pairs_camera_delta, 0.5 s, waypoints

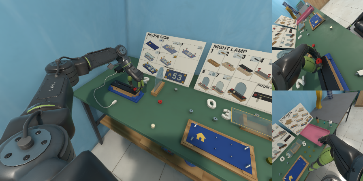R 473 200 75, -6 -1 100, 95 31 6, 96, tips 15 -12 123, 21 106 124, 4 106 125, -13 107 122, -28 104 102. L -5 -12 704, 1 74 67, -87 -33 37, 16, tips 16 -31 124, 24 -60 126, 6 -63 125, -10 -42 56, -22 -42 51. Base. Head 39 41. Camera 1306, 0 -75 -66

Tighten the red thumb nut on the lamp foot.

R: position x=+0 y=+0 z=+0 rotation rx=-0.1 ry=+0.0 rz=+0.0 | L: position x=+1 y=+0 z=+1 rotation rx=+0.0 ry=+15.9 rz=+14.1 grip=+4 thumb thumb_x=+0 thumb_y=+3 thumb_z=+0 index index_x=+0 index_y=-3 index_z=+0 middle middle_x=+0 middle_y=-3 middle_z=+0 ring ring_x=+0 ring_y=+0 ring_z=+0 little little_x=+1 little_y=+0 little_z=+0 | base forward=+0 left=+0 turn_left=+0.0
